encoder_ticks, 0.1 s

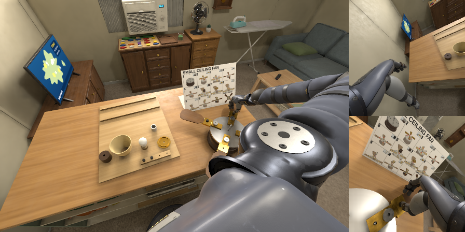R joints 71 102 -119 86 63 -8 45, 306 -688 147, 0 0 -100, 86 -52 0, 24, tips 13 27 124, 24 67 126, 6 66 125, -10 40 66, -22 39 60. L joints 63 94 -34 138 87 -82 46, 377 335 483, 0 0 -100, -100 0 0, 96, tips 15 12 123, 21 -106 124, 4 -106 125, -13 -107 122, -28 -104 102. Torso joints 914. Base. Head -40 50. Camera 107 -45 763, 49 -41 -77, -64 -77 0
2852,3208,697,3021,2764,1954,2557,24,13,27,124,24,67,126,6,66,125,-10,40,66,-22,39,60,2764,3115,1665,3619,3033,1112,2575,96,15,12,123,21,-106,124,4,-106,125,-13,-107,122,-28,-104,102,914,0,0,2048,1595,2622

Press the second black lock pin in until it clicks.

2848,3194,683,3002,2769,1972,2561,24,16,27,125,24,67,126,6,66,125,-10,40,66,-22,39,59,2766,3096,1672,3617,3027,1091,2583,96,15,12,123,21,-106,124,4,-106,125,-13,-107,122,-28,-104,102,913,0,0,2048,1595,2622
